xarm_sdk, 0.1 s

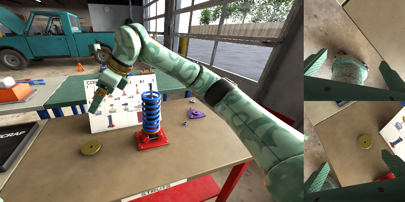R 615 -102 314, 32 46 -83, 83 -56 1, 110. L 501 239 138, 0 0 -100, 35 -94 0, 110. Base. Head -33 30. Camera 219 -49 515, 73 -47 -50, -54 -84 0
right.set_servo_cartesian([615.0, -101.9, 314.2, 179.6, -33.9, 56.1])
right.set_gripper_position(848)
left.set_servo_cartesian([501.4, 238.7, 138.0, 179.8, -0.1, 20.5])
left.set_gripper_position(850)
base.move(0.0, 0.0, 0.0)
head.move(-32.5, 29.7)

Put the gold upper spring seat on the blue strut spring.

right.set_servo_cartesian([616.8, -100.2, 307.5, 179.6, -33.9, 55.6])
left.set_servo_cartesian([501.4, 238.8, 138.1, 179.8, -0.1, 20.5])
base.move(0.0, 0.1, 0.0)
